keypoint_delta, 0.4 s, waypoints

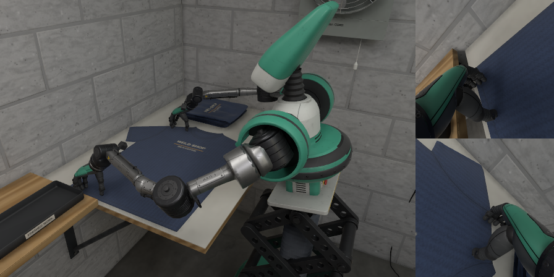R -137 746 1527, 3 100 5, -89 0 46, 69, tips 15 5 124, 21 89 126, 4 89 125, -12 90 122, -27 91 109. L -421 746 995, -3 100 -4, 88 1 -47, 69, tips 15 -5 124, 21 -88 126, 4 -89 125, -12 -89 122, -27 -91 109. Base. Camera 1563, 1 47 88, 100 -1 0

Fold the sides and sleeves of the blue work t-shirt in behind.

R499502496501500499493498503t500500500i500500499m500500500r500500500l500500500 L501501500502502498494500502t500500500i500500499m500499500r500500500l500500500
